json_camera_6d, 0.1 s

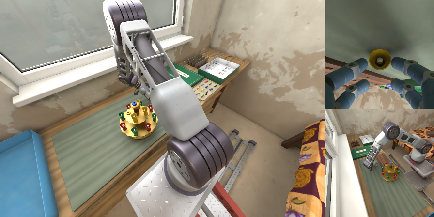R -59 -96 835, 69 43 58, -9 -75 65, 33, tips 18 -25 147, 18 25 147, -18 25 147, -18 -24 147. Base. Head -43 49. Camera 617, 0 -65 -76
{"arm": {"position": [-0.059, -0.096, 0.835], "rotation": [-0.716, 0.503, 0.484, -0.086, -0.751, 0.654], "gripper": 0.033, "thumb": [0.018, -0.025, 0.147], "index": [0.018, 0.025, 0.147], "middle": [-0.018, 0.025, 0.147], "ring": [-0.018, -0.024, 0.147]}, "base": [0.000, 0.000, 0.000], "head": [-0.750, 0.858]}

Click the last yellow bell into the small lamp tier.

{"arm": {"position": [-0.054, -0.092, 0.841], "rotation": [-0.717, 0.503, 0.483, -0.086, -0.752, 0.654], "gripper": 0.020, "thumb": [0.018, -0.018, 0.147], "index": [0.018, 0.019, 0.147], "middle": [-0.018, 0.018, 0.147], "ring": [-0.018, -0.018, 0.147]}, "base": [0.000, 0.000, 0.000], "head": [-0.750, 0.858]}
